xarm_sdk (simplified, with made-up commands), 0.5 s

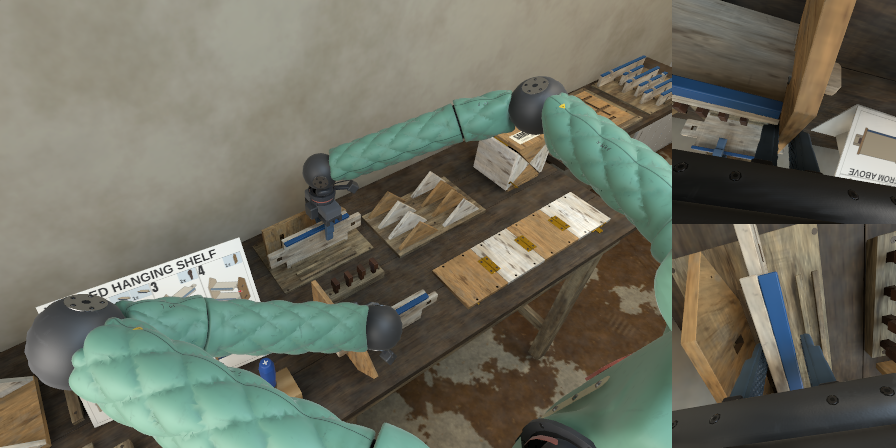R 881 -24 92, 0 0 -100, -100 0 0, 38. L 604 102 104, 64 -1 -76, 1 100 -1, 12. Base. Camera 97 416 1045, 59 -36 -72, -54 -84 -3
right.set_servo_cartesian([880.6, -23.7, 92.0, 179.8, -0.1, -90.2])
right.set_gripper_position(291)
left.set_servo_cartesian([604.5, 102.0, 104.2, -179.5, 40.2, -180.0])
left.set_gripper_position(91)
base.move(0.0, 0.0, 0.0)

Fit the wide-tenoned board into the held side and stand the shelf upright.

right.set_servo_cartesian([881.6, -23.9, 104.2, 179.7, -0.1, -89.9])
right.set_gripper_position(0)
left.set_servo_cartesian([604.5, 101.9, 105.0, -179.5, 40.2, -180.0])
left.set_gripper_position(1)
